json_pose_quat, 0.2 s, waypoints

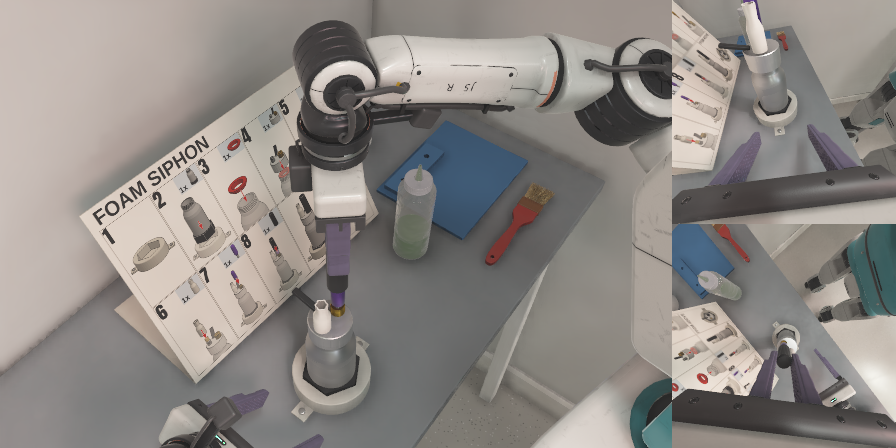R 445 60 290, -1 0 -100, -84 54 0, 25. L 403 178 64, 16 -71 -69, -98 -22 0, 86. Base. Camera 77 333 909, 51 -37 -78, -60 -80 -1
{"right": {"position": [0.445, 0.060, 0.290], "rotation": [0.003, 0.477, -0.879, 0.000], "gripper": 0.025}, "left": {"position": [0.403, 0.178, 0.064], "rotation": [0.246, 0.719, -0.574, 0.306], "gripper": 0.086}, "base": [0.000, 0.000, 0.000]}

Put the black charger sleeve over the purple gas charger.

{"right": {"position": [0.445, 0.060, 0.274], "rotation": [0.003, 0.477, -0.879, -0.001], "gripper": 0.001}, "base": [-0.001, 0.000, 0.000]}
